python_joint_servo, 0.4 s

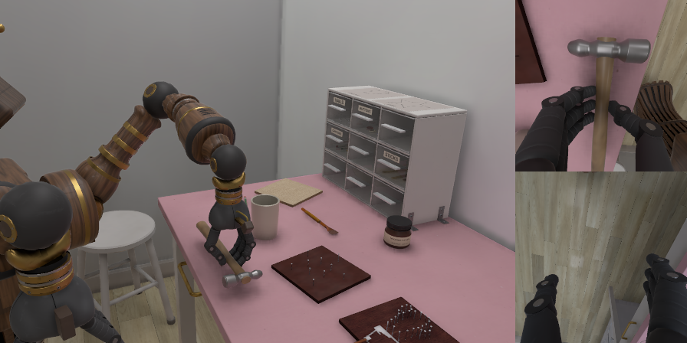R joints 112 -21 5 9 -115 -67, 666 15 134, 0 0 -100, 0 100 0, 126, tips 0 -75 145, 23 74 147, 0 74 147, -23 74 147. L joints -6 139 104 -43 73 -95, 465 440 47, 0 0 -100, -25 -97 0, 14, tips 0 18 144, 23 -15 146, 0 -14 146, -23 -14 146. Torso joints 413. Camera 1153 -85 584, -70 62 -35, 66 75 1
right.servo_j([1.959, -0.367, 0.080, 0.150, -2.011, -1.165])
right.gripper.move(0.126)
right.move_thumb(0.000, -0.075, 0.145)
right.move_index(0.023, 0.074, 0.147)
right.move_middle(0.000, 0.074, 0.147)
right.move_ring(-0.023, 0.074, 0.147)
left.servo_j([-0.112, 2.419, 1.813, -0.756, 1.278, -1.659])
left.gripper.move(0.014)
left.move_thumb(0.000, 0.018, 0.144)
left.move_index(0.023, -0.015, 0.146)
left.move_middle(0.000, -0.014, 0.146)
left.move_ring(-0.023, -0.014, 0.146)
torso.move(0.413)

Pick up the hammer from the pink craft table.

right.servo_j([1.976, -0.366, 0.049, 0.155, -1.996, -1.167])
left.servo_j([-0.025, 2.455, 1.804, -0.753, 1.301, -1.732])
left.gripper.move(0.000)
left.move_thumb(0.000, -0.013, 0.128)
left.move_index(0.023, 0.001, 0.140)
left.move_middle(0.000, 0.003, 0.139)
left.move_ring(-0.023, 0.001, 0.140)
